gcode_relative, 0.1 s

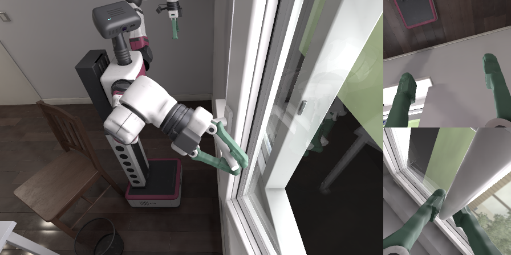R 475 -656 1361, 80 -36 -48, 56 16 81, 7. L 273 285 1271, 0 0 -100, 0 100 0, 100. Camera 412 -875 1675, -6 71 -70, 100 3 -6

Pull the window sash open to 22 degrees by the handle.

T1 G91 G1 X-6.7 Y-2.5 Z0.2 A-0.6 B0.5 C0.5 S45.9
T2 G91 G1 X0.4 Y-0.1 Z0.0
